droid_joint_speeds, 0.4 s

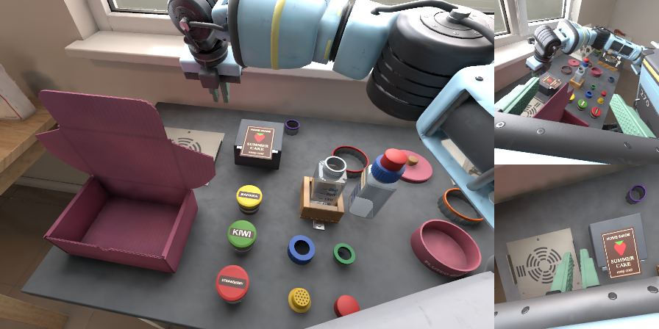R joints 127 9 -93 61 -101 87 76, 676 -79 979, 31 -14 -94, -40 -92 0, 13. L joints 97 42 -19 92 -57 91 -32, 500 209 1219, 0 -95 -32, -100 0 0, 110. Torso joints 384. Base. Head -14 49. Camera 199 -19 1283, 64 -16 -75, -25 -97 0

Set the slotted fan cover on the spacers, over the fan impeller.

[0.00, 0.00, 0.00, 0.00, 0.00, 0.00, 0.00, 0.88, 0.00, 0.00, 0.00, 0.00, 0.00, 0.00, 0.00, 0.00, 0.000, 0.013, 0.029, 0.021, 0.00, 0.00]
